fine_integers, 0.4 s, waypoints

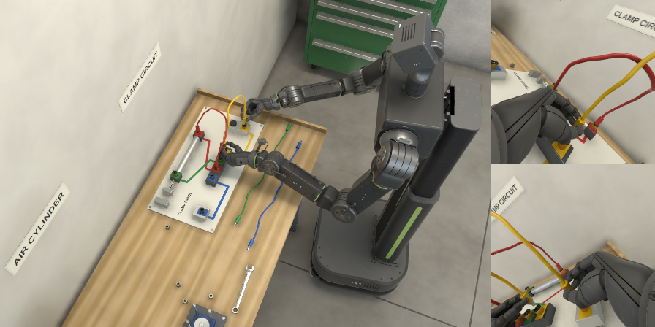R 585 -58 94, 43 87 -25, 89 -45 0, 7, tips 12 28 104, 20 49 106, 4 48 105, -9 36 47, -18 35 43. L 631 79 94, 66 -71 -25, -73 -68 0, 8, tips 13 -28 104, 19 -49 106, 5 -49 105, -8 -36 47, -18 -35 43. Base. Camera 332 1037 1600, 12 -51 -85, -98 -21 -1
58465,-5808,9388,-17622,-10901,-13716,747,1172,2835,10393,1980,4896,10570,440,4788,10522,-872,3560,4736,-1816,3512,4274,63104,7884,9388,19765,-8547,15362,797,1258,-2829,10423,1921,-4914,10568,548,-4859,10525,-843,-3585,4707,-1824,-3477,4264,0,0,0

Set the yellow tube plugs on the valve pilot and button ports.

58535,-5946,9048,-18469,-11230,-12835,0,1308,4569,9722,1838,4076,10266,428,3897,10116,-842,3533,4756,-1781,3514,4263,63080,7827,8961,20063,-8817,15194,0,1534,-4509,9818,1774,-3951,10226,506,-4095,10202,-858,-3564,4692,-1790,-3479,4256,-1,0,0
